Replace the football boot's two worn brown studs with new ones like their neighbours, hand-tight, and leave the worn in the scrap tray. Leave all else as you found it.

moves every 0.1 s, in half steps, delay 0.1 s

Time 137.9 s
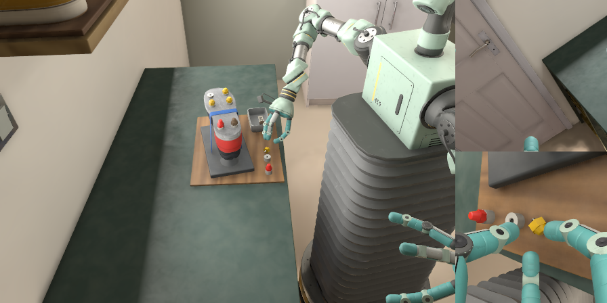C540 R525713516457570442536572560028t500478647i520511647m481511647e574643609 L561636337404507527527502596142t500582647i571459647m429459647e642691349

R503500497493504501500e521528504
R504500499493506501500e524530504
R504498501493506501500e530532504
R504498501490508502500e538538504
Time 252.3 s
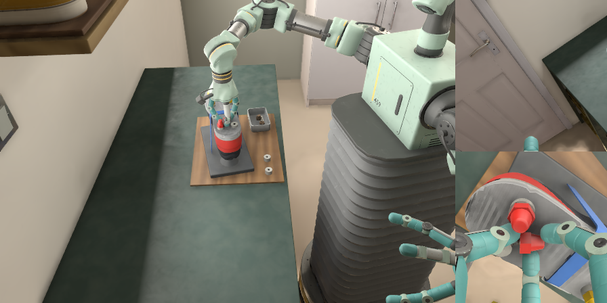C540 R485676496500600499480501598023t500480646i517510646m483510646e522612557 L561636337404507527527502596142t500582647i571459647m429459647e642691349

Rt500503499m504497498
Rt500504498i496498498
Rt500502499i498499499m503499499
hold
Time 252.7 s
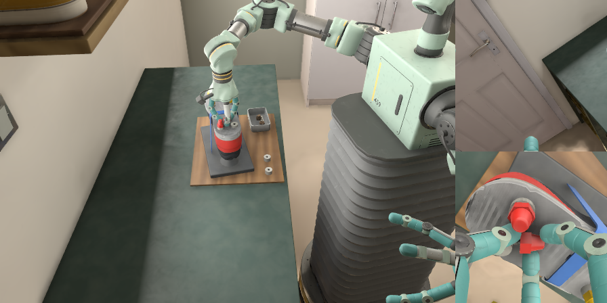C540 R486676496500600499480501598021t500481646i516509646m484509646e523612557 L561636337404507527527502596142t500582647i571459647m429459647e642691349

hold
Ri498498499
hold
hold
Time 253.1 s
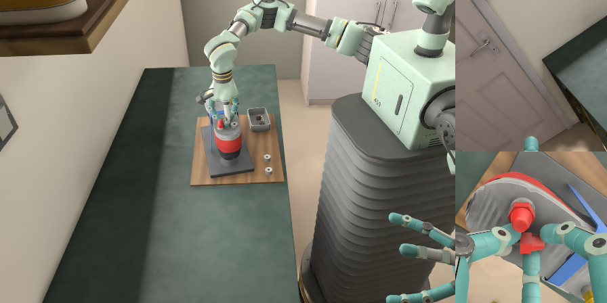C540 R486676496500600499480501598021t500481646i516509646m484509646e523612557 L561636337404507527527502596142t500582647i571459647m429459647e642691349

R502498510500502500500
R503498517500506500500
R504498524500510500500
R503496525500512500500
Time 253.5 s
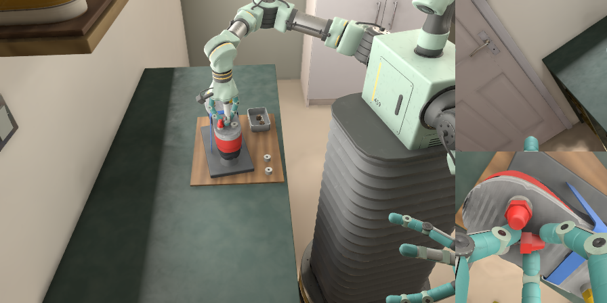C540 R486676497500600499481500598021t500481646i516509646m484509646e523612558 L561636337404507527527502596142t500582647i571459647m429459647e642691349

R503496525500518500500i497500499m502497499
R502496521500524500500
R503498517500532500500
R503498511500536500500
